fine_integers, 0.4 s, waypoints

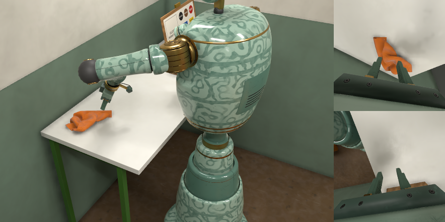R 369 -177 163, 0 0 -100, 97 25 0, 38. L 483 258 103, 39 13 -91, -55 83 -12, 42. Base. Camera -742 1105 1075, 57 -59 -57, -72 -69 0
36930,-17709,16263,19165,24848,-25,3842,48266,25765,10302,-8179,25969,60,4166,0,0,0

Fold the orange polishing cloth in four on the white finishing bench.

36935,-17715,16258,19169,24855,-19,3842,50751,22586,8465,-10903,27591,-15,4166,-1,-1,-1
